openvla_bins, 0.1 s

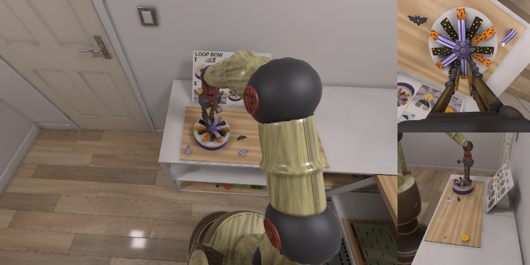R 49 -74 897, 0 50 87, -89 39 -23, 17. Base. Camera 850, 0 -50 -86

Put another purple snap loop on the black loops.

128 129 130 128 128 128 61 128 128 128
